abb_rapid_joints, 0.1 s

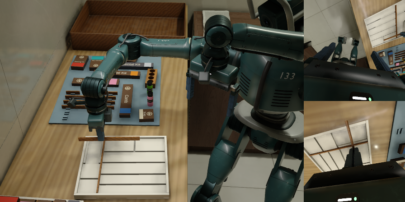R joints 88 63 -84 85 -90 95 76, 490 -398 79, -2 2 -100, -80 -60 0, 4. L joints 140 -1 -109 64 -38 98 -120, 414 -44 348, 0 0 -100, 0 -100 0, 110. Torso joints 373. Base. Camera 1110 297 956, -62 -48 -62, -61 80 0
T_ROB_R: MoveAbsJ [88.3,62.8,-84.2,85.0,-89.9,94.7,75.6], vmax, fine, tool0;
T_ROB_R: g_MoveTo 3.7;
T_ROB_L: MoveAbsJ [139.7,-1.0,-109.1,63.9,-37.7,97.7,-120.1], vmax, fine, tool0;
T_ROB_L: g_MoveTo 110.0;
Set_torso [373.0];
Set_base [0.0,0.0,0.0];

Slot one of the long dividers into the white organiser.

T_ROB_R: MoveAbsJ [88.0,55.5,-83.7,82.9,-89.9,95.0,80.8], vmax, fine, tool0;
T_ROB_R: g_MoveTo 0.0;
Set_base [0.2,0.1,0.0];
